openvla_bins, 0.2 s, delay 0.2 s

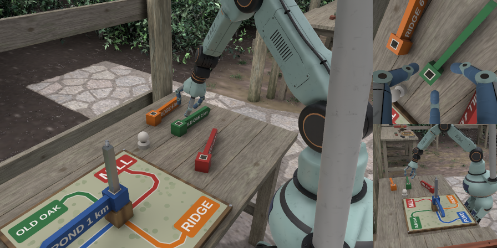R 4 -71 1218, -28 68 68, 81 54 -21, 65, tips 0 -40 146, 35 20 147, -35 20 147. Base. Camera 1434, 1 -85 -52

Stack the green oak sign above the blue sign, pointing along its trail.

133 127 135 125 132 132 116 128 128 128 128 128 128 128 128 128 128 128 128
